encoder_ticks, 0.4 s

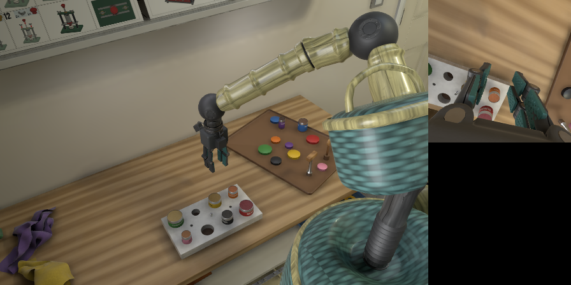R joints 132 9 50 101 -48 -58 50, 678 98 133, 0 1 -100, 25 -97 -1, 44. Torso joints 517. Camera -193 346 949, 75 -21 -63, -32 -94 -7
3551,2146,2613,3199,1503,1389,2616,44,517

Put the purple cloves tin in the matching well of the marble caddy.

3537,2221,2573,3173,1479,1364,2531,44,517
